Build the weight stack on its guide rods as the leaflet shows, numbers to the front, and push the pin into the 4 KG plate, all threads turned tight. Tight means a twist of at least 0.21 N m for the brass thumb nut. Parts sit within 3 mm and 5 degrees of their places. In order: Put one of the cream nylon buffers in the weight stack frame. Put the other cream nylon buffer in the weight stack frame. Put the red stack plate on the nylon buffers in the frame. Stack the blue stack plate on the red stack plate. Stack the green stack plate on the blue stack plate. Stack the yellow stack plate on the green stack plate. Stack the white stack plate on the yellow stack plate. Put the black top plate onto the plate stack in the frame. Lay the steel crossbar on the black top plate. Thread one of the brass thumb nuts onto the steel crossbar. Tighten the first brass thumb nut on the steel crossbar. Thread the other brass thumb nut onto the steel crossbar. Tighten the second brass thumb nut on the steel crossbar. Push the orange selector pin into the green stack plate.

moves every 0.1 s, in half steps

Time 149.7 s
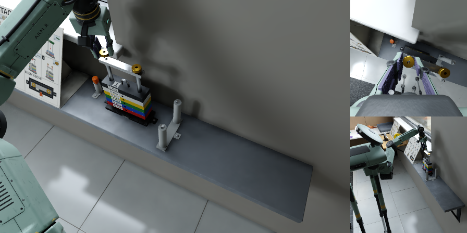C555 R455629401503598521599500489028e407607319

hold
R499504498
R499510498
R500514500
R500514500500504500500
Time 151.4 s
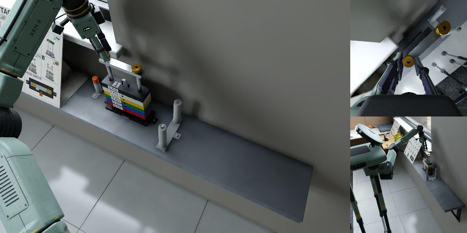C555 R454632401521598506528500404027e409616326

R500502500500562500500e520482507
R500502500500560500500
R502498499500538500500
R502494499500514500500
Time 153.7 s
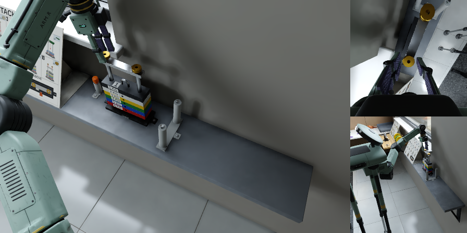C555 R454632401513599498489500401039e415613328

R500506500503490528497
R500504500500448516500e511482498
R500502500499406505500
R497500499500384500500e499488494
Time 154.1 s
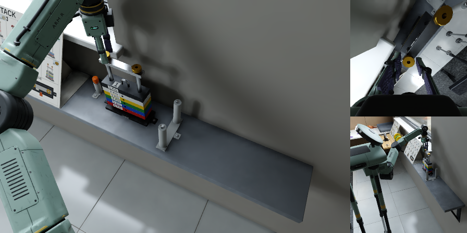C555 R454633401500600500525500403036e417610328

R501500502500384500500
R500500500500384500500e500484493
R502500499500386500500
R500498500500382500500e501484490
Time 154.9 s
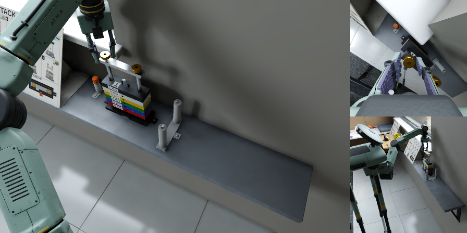C555 R454633401500600500593500537036e418604325

R500500500500384500500e504484491
R498500501500382500500
R500500500500382500500e506480490
R500500500499380498500e501496497
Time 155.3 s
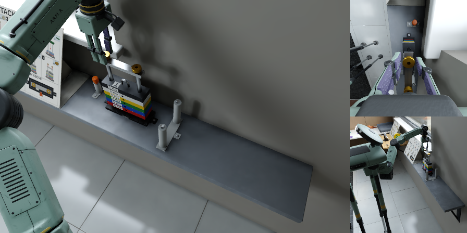C555 R454633401500600500533500594036e419600323

R500500500500384500500
R500500500500384500500
R500498500502406499487
R500500500502488499500
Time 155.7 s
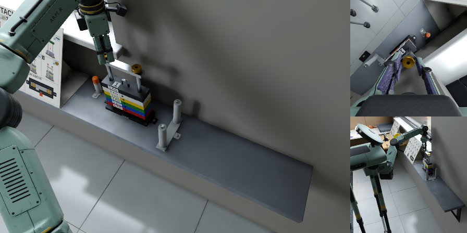C555 R454633401500600500456500590036e419599323

R500502500500574500500e496510505
R500502500498618501500
R500500500500624500500e498516508
R500500500500626500500
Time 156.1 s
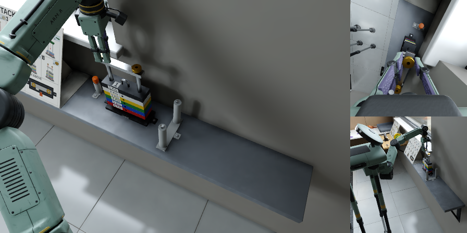C555 R454633401500600500523500597028e418602324

R499500498500624500493e496518509
R499500498500624500504
R499500498500624500500e497514506
R499500498498624501500
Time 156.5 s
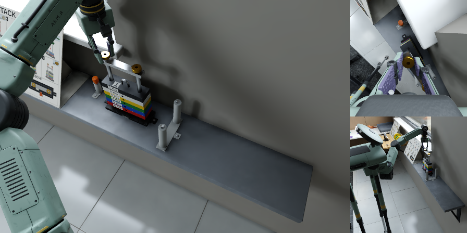C555 R455633401500600500590499543027e417606326

R498500497498624501500e500512507
R496500498500622500500
R496500498501624502500e498510504
R496500498501626502500
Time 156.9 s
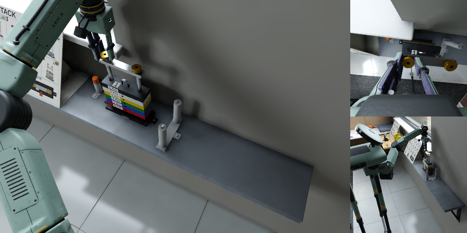C555 R455633401501600500590500456027e417609327

R497500499499624503500e502508503
R496500500499622503500
R496500500500624500500e500508504
R496500500500622500500
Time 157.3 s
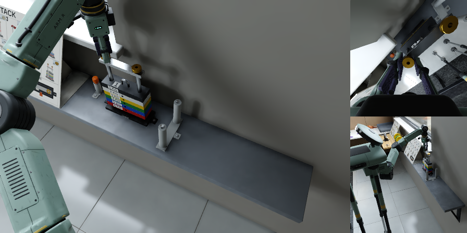C555 R455633401500600500521500402027e417611329

R496500500501622502500e498502501
R497500502501624502500e499498498
R497500502500626500500e501494497
R497500502500622500500
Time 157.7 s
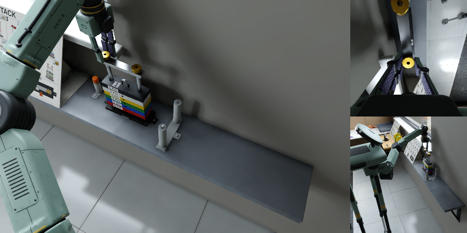C555 R455633401500600500436500423027e417611329

R497500502500610500500e500500500
R497500502503570501500
R498500501503526501500
hold
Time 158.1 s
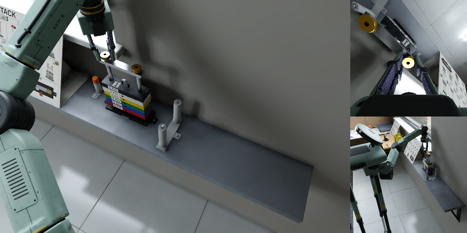C555 R455633401500600500406500466027e417612329

hold
R499500503500448500510
R499500503500398500500e502490496
R498500501500376500500
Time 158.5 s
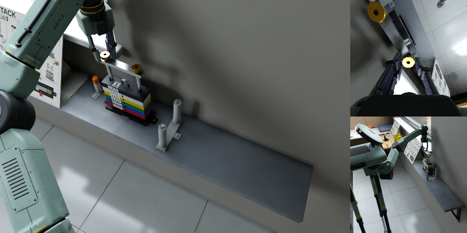C555 R454633401500600500424500435035e417611329

R499498498500378500500e500486493
R500500500500376500500
R500500500500376500500e500486493
R500500500500376500500
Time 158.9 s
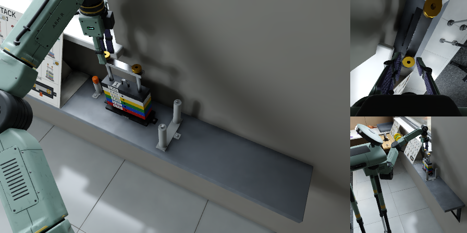C555 R454633401500600500503500400037e417609327

R500498500500376500500e500486493
R502500499502376499500
R500500500502374499500e499482491
R500500500500378500500
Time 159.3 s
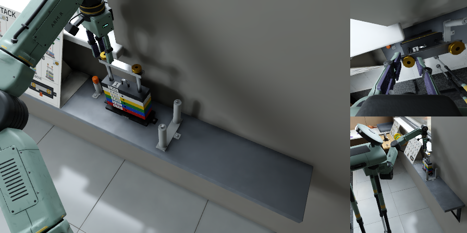C555 R454633401500600500580500440037e417606326

R498498501500376500500e505482492
R500500500499376498500
R500500500499376498500e503482489
R500500500500378500500
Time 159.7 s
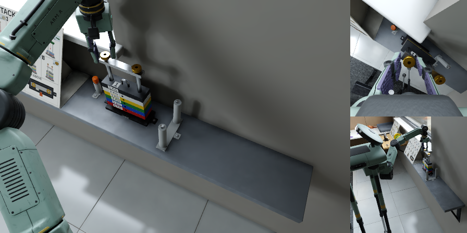C555 R454633401500600500597500526037e418602324

R500498500501378502500
R500500500500378500500
R500500500502376499500
R500500500502376499500e497500499
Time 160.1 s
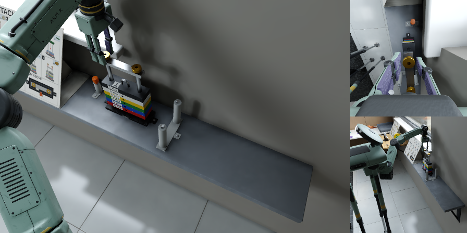C555 R454633401500600500540500592037e418600323

R500500500500376500500
R500502500499376498500
R500500500500394500486
R499500498500476500500
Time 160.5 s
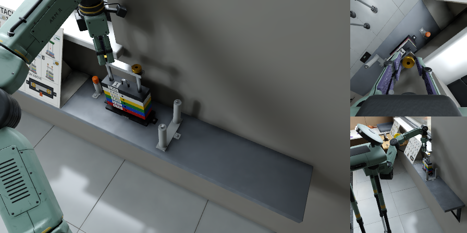C555 R454633401500600500457500590037e418599322

R500500500500568500500
R500500500500614500500e496518509
R500500500500624500500
R502500499500624500500e496516509
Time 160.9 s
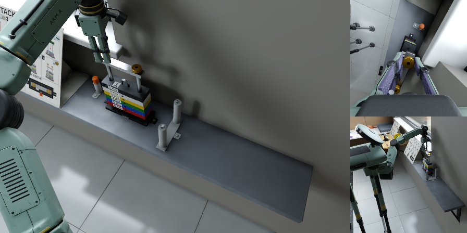C555 R454633401500600500519500598028e418603324

R502500499500626500493
R501500497500626500504e498514508
R499500498498626501500
R499500498498626501500e501512506
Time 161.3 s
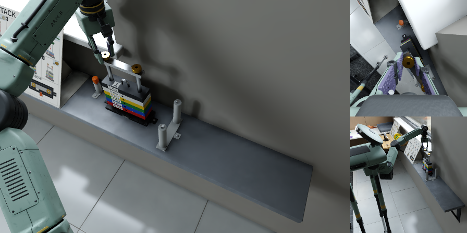C555 R455633401500600500589500545028e417606326

R498500497500624500500
R498500497500624500500
R496500498499626503500e499512505
R497500499499624503500
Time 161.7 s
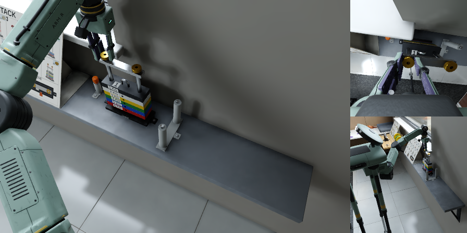C555 R455633401500600500591500458027e417609328

R496500500501624502500e500508504
R496500500500622500500
R496500500500626500500e499508503
R496500500501624502500
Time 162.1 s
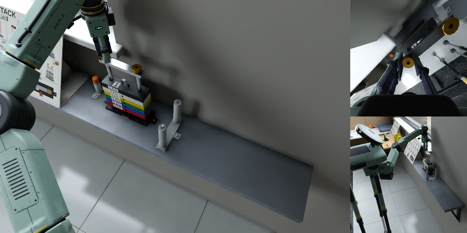C555 R455633401500600500523500403027e417611329

R496500500501622502500e498504501
R497500502500624500500e500500500
R497500502500624500500e499498498
R497500502500622500500e502496499
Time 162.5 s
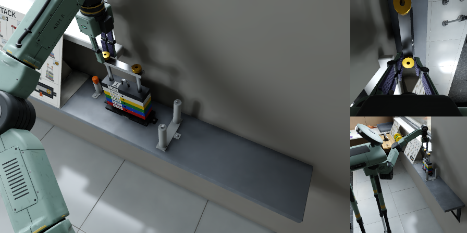C555 R455633401500600500439500421027e417612329

R497500502501616502500
R497500502501574502500
R498500501500530500500
hold
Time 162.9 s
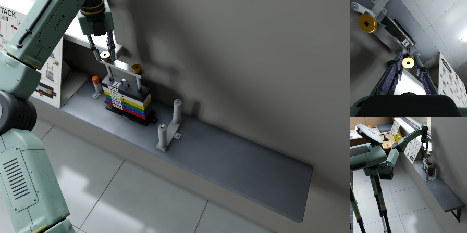C555 R455633401500600500406500465027e417613329

hold
R498500501501450502510e499490494
R499500503501400502500
R498500501500378500500e498486492
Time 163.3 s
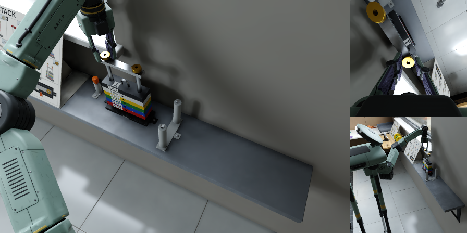C555 R454633401499600500424499435033e417611329

R500500500502378499500
R500498500500376500500e499486491
R501500502500374500500
R500500500500374500500e500486493
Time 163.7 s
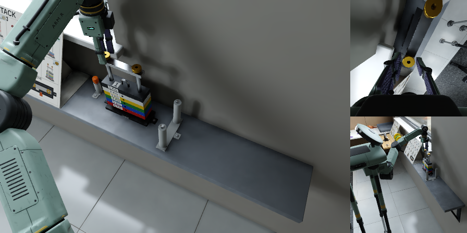C555 R454633401500600500503500400037e417609327

R500500500500378500500
R500498500500376500500e502484492
R500500500500378500500
R500500500500374500500e501484490
